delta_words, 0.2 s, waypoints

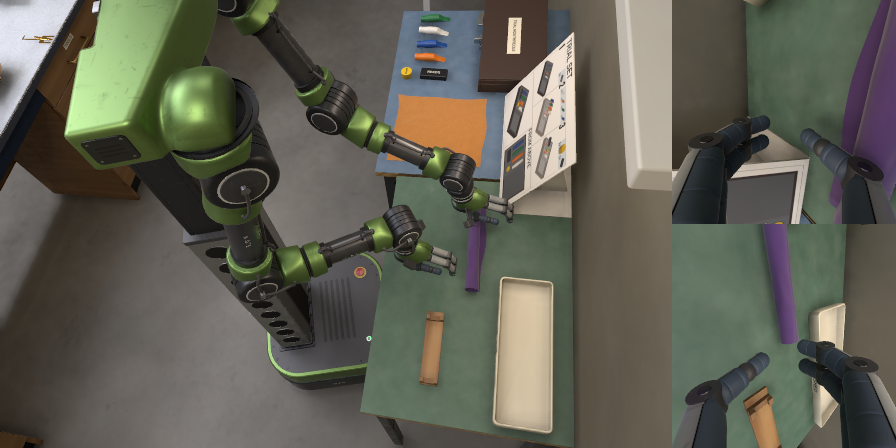R 55 1306 561, 65 75 -15, 73 -66 -17, 30, tips 0 -24 145, 12 23 147, -12 23 147. L 223 1338 713, 73 66 -17, -64 75 15, 33, tips 0 27 146, 12 -23 146, -12 -23 147. Base. Camera 2207, -15 87 48, 99 17 0

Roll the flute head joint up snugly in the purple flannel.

R left 1 away 1 tipaway 0 open 1t500499500i500500500m500500500 L left 45 up 20 away 10 tipaway 0 close 2t500498500i500500500m500500500 B500500500
